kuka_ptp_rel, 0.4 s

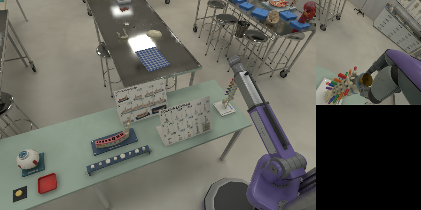R joints 38 107 215 -38 -106 84, 509 -504 360, 1 -1 -100, -69 -72 0, 8, tips 15 27 122, 15 67 123, 7 32 74, -8 29 67, -17 31 58. Torso joints 606. Base. Camera 402 798 1390, 34 -55 -76, -83 -56 3

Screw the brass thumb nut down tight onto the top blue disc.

PTP_REL {A1 0.00, A2 -0.16, A3 5.0, A4 -0.16, A5 -1.50, A6 1.96}
GRIP(0.0)
SET_thumb({thumb_x 1.7, thumb_y 11.3, thumb_z -4.7})
SET_index({index_x 2.4, index_y -11.9, index_z -4.4})
SET_middle({middle_x 0.0, middle_y 0.4, middle_z -2.4})
SET_ring({ring_x 0.2, ring_y 0.1, ring_z -2.5})
SET_little({little_x 0.6, little_y -0.1, little_z -1.7})
